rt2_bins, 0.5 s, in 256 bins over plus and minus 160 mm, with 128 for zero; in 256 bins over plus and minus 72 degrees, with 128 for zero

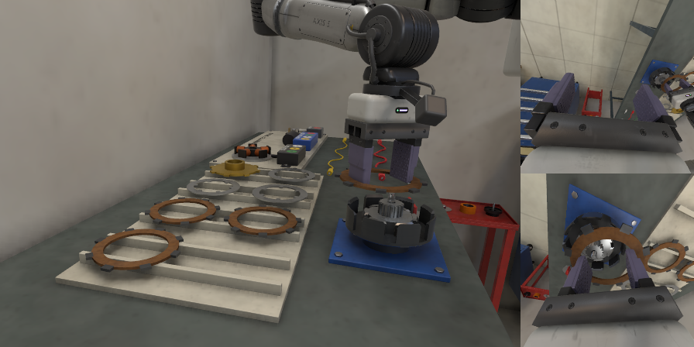R 335 -388 119, 1 -1 -100, 55 -84 1, 55. L 446 -50 341, 0 0 -100, 0 -100 0, 94. Base. Camera 851 -408 249, -92 -27 -27, -29 96 2

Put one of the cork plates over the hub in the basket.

0 119 138 120 128 128 127 95 128 128 128 128 128 128 0 128 128 128
